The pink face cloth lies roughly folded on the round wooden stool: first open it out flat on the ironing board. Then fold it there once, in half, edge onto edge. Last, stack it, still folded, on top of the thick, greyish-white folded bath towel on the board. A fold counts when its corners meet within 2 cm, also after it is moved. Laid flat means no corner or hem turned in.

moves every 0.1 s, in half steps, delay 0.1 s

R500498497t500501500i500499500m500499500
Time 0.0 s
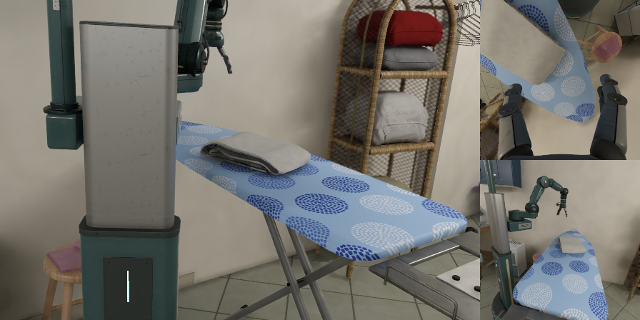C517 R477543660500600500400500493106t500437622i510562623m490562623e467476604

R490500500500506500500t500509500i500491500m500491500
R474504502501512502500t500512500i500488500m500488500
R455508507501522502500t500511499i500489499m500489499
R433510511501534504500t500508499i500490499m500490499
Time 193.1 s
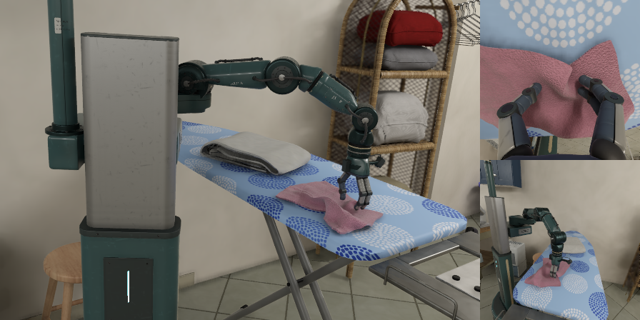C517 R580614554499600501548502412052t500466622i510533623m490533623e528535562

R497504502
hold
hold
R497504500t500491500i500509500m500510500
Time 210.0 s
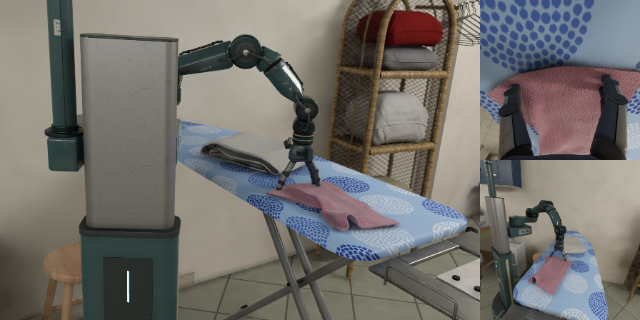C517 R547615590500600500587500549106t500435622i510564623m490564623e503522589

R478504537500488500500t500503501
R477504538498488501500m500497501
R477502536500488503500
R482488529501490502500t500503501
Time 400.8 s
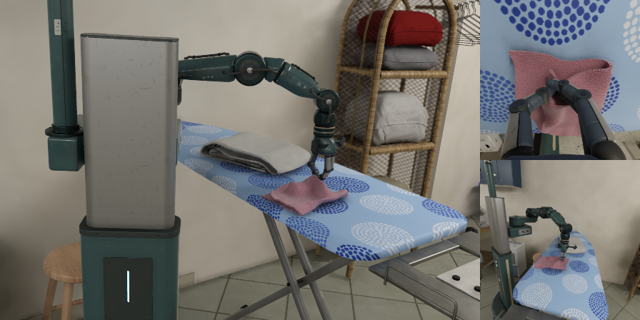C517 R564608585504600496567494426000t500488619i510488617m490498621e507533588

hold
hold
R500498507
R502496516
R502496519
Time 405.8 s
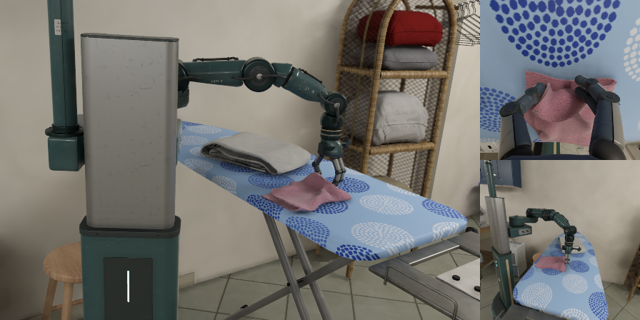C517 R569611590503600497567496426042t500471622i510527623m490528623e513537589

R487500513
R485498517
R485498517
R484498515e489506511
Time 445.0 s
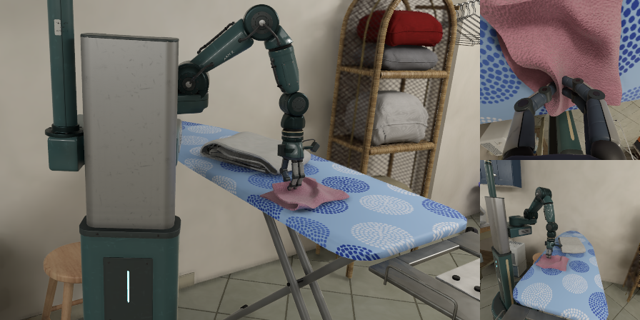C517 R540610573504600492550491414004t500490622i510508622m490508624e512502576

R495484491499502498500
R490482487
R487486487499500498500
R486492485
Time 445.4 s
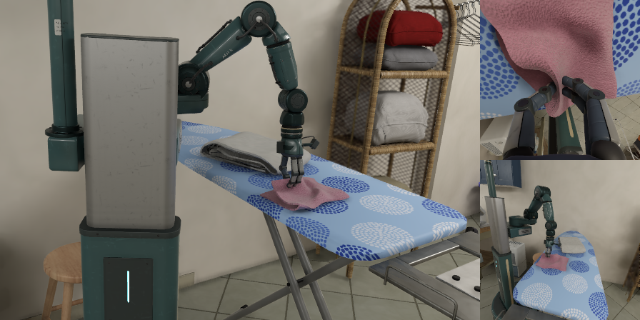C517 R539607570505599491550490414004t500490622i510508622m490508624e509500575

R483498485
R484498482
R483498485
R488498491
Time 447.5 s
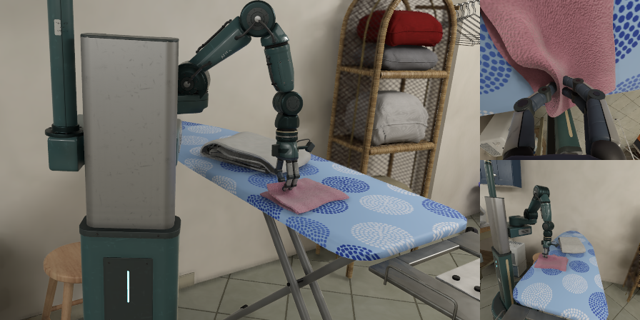C517 R536609568505599491550490414006t500489622i510509623m490509623e509500573

R497498502t500481500i500519500m500520500
hold
hold
R497498500
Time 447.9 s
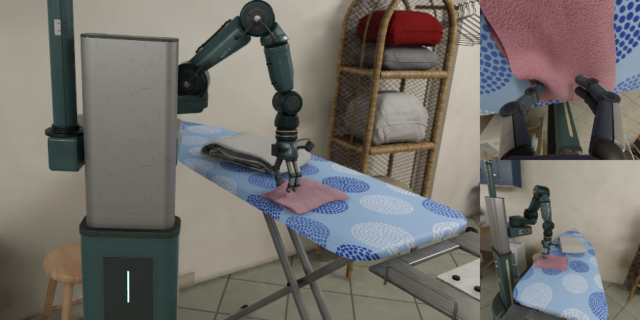C517 R536609568505599491550490414046t500469622i510529623m490530623e509500574

R497498502i500501500
R497496502
R500494503
R506486508502500496500
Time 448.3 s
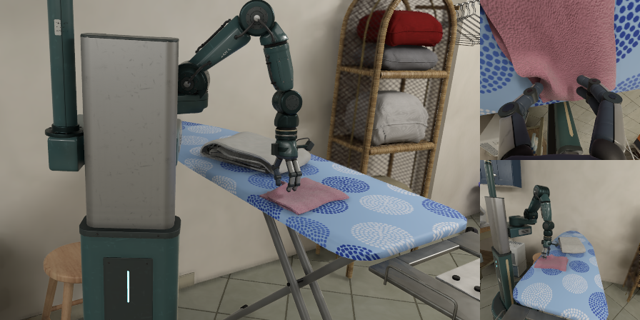C517 R536608568505599491550490414047t500468622i510530623m490530623e509500574

R510476513504500492500
R512470516504500492500
R515468516504500492500e493478488
R515472516504500492500e499478476
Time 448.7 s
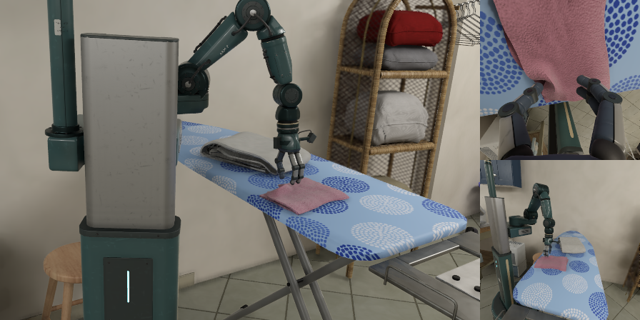C517 R539602572511599494549489414047t500468622i510530623m490530623e506495573

R512478509505500494500e496484475
R505486506e496490485
hold
hold
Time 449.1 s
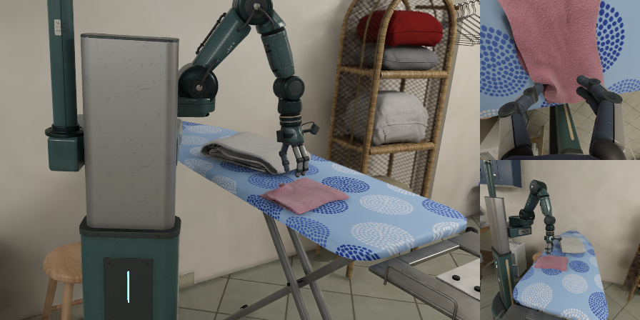C517 R541599573514599496549489413047t500468622i510530623m490531623e505493570

hold
hold
hold
hold
R500498500500498497500
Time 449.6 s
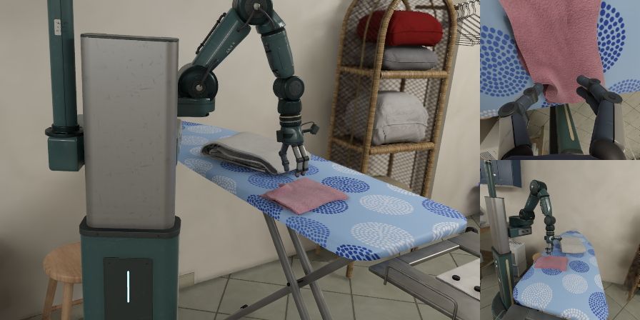C517 R541599573514599496549490413047t500468622i510530623m490531623e505493570

R504496499499494496500
R512496499498492494500
R516494498497490490500
R520492497496486488500e495500509
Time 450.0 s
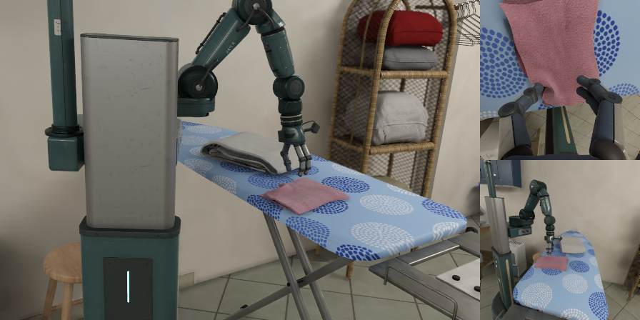C517 R544599573518598496552487416047t500468622i510530623m490531623e505493570

R523492497496482488500e494502512
R524490499495478486500
R526486498495476484500
R526484498494474482500
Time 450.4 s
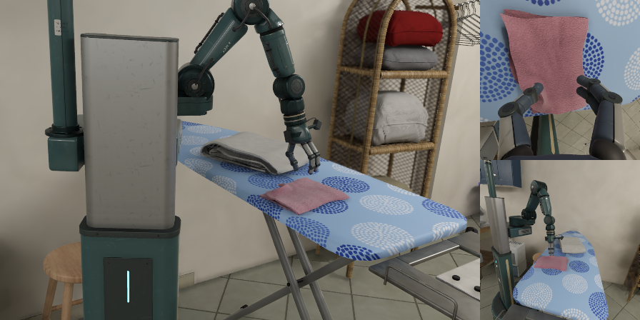C517 R550596572530595496564477427047t500468622i510530623m490531623e503493572

R522482499494470482500
R517482502491468482500
R512482503491464482500
R505480506492460483500
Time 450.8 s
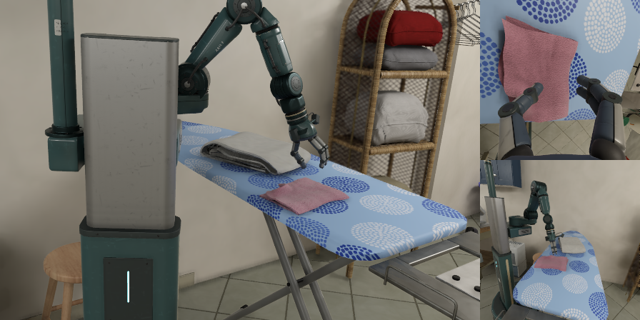C517 R555593572543590500576464446047t500468622i510530623m490531623e499493574

R497482510493456485500e474500505
R489484516493452488500e469504509
R480488523493448490500e471506508
R474492525492448493500e472502506
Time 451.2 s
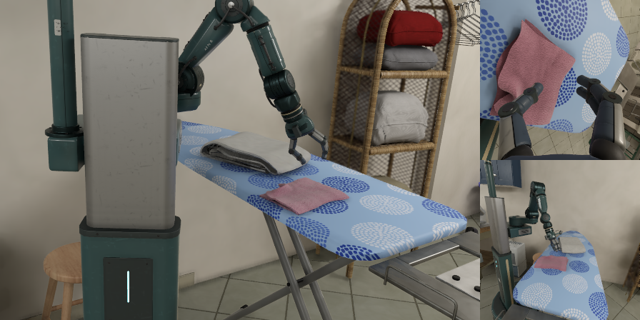C517 R554589576549586511585455474047t500468622i510530623m490531623e495493575

R470498523492452499500e479506506
R466502518491456505500e478504507
R463504511490458507500e482508503
R460508503489462511500e482504503
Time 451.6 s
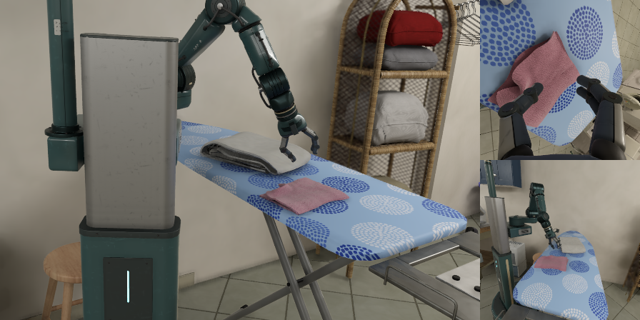C517 R547589581543588522589454508047t500468622i510530623m490531623e489494577

R458510495487466513500e488508501
R457510487485468514500e488508501
R458510482484472515500e488508504
R460508478483474513500e490504500
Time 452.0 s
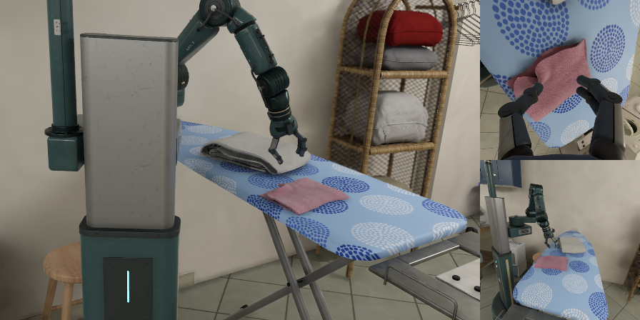C517 R538592579528593523587465535047t500468622i510530623m490531623e486496577

R464506472483478513500e489502499
R468506472484482512500e492504499
R475504474485486509500e493504500
R479504476486490508500e493506500
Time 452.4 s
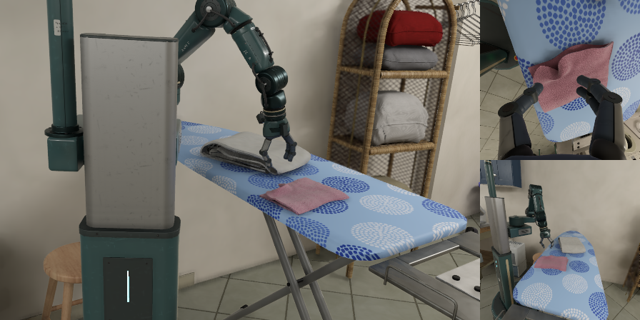C517 R530593573515598513582480553047t500468622i510530623m490531623e483497577

R484502479489492506500
R489500486494494505500
R495500494
R499500498
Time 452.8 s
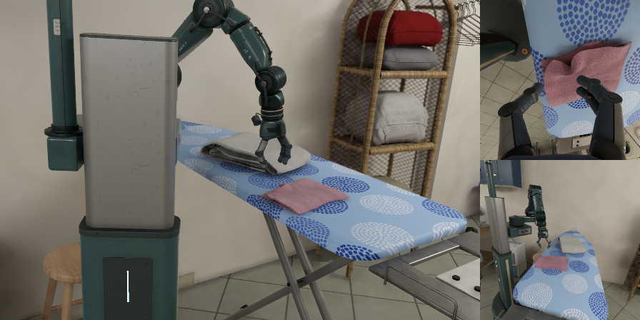C517 R527594569511599509580486558047t500468622i510530623m490531623e482497577

hold
hold
R498514497498502501500t500505500i500495500m500495500
R495532494497504502500
R494544492496506505500t500505500i500495500m500495500
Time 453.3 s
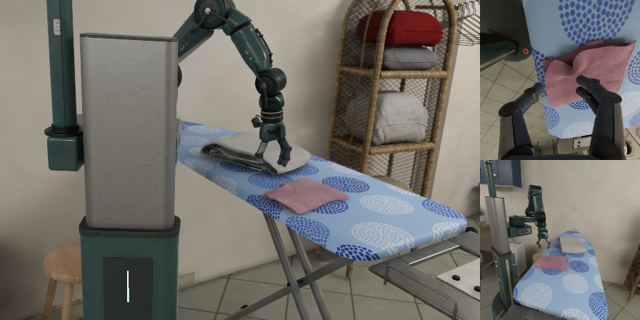C517 R527597569510599507582487556041t500472622i510527623m490528623e484499576

R494548492496506505500t500504500
R495548491497504502500t500512497i500491498m500490498
R495544494497504502500t500504499i500497499m500496499
R496536495t500498500i500501500m500501500
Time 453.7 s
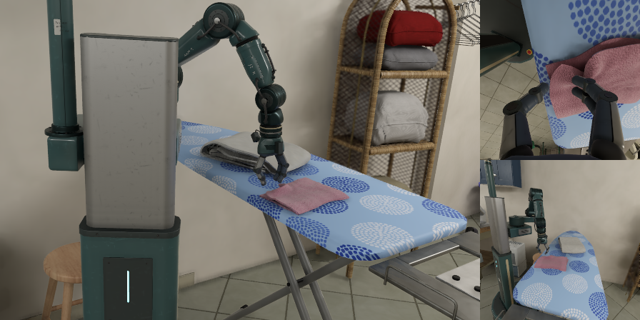C517 R526608567507600504584491554026t500480621i510521622m490521622e490504575

R498528497498502501500i500503501
R497524500m500503501
R498522501t500499501
R498514501
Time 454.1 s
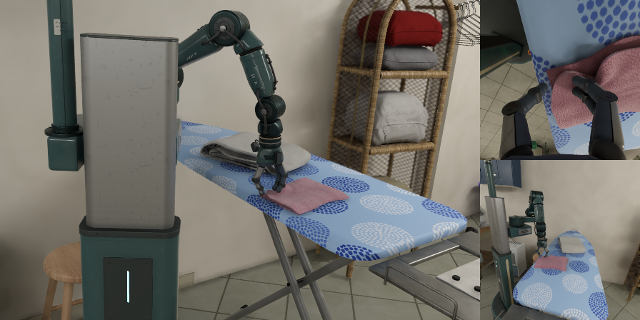C517 R525614567507600504585492553034t500475622i510524623m490524623e493508574

hold
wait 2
Ri500501501
R499496498t500494500i500507501m500506500
R499482498i500509500m500508500
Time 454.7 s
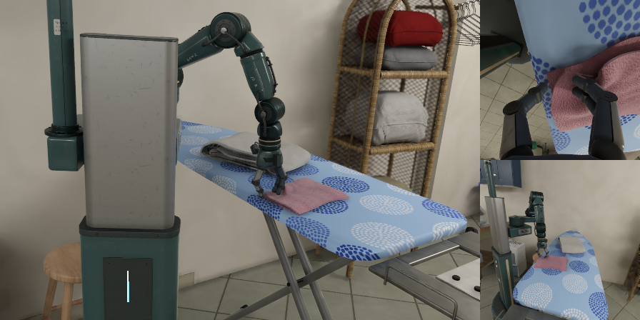C517 R525614567507600504584492553034t500475622i510524623m490524623e493508574

R500468500498500501500i500509500m500508500
R501456502498502504500i500503500m500503500
R504454505500510503500
R511464511503526500500t500499500i500499500m500499500
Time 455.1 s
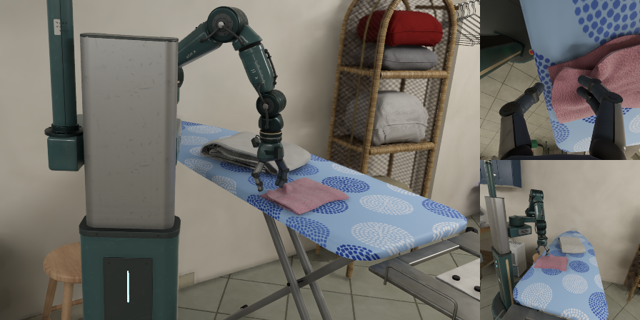C517 R526606567505600503585494552047t500470622i510532623m490531623e490503576

R516478518504542499500i500499500
R521488521504552499500
R522492526507558500500
R524494527509560498500
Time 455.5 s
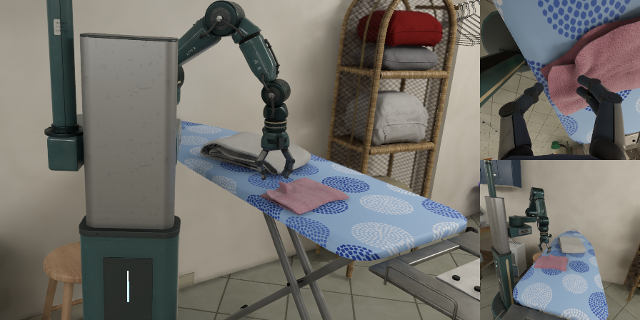C517 R530602571507600504598493520047t500469622i510531623m490531623e490502578

R525494526509560498500
R525494526509560498500
R524494527509560498500
R520494525506560498500
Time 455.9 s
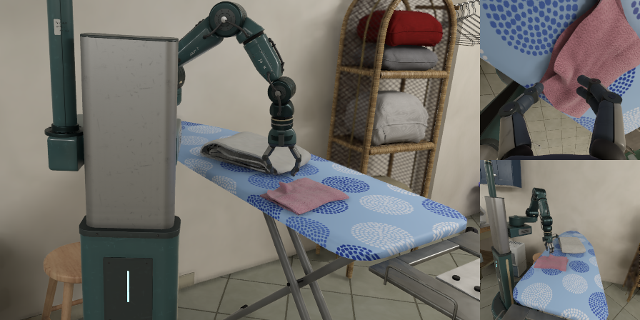C517 R535601577510599506598492480047t500469622i510531623m490531623e491502580

R516496523498558497500
R508502524486556495500
R503506523476554496500
R499508521471554495500
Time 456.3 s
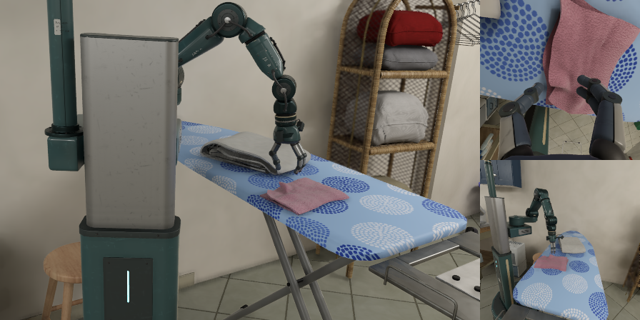C517 R539601583514599496576487437047t500469622i510531623m490531623e491503588

R497508520468554492500
R497508520467552487500
R496508518468548484500
R497508515469544483500
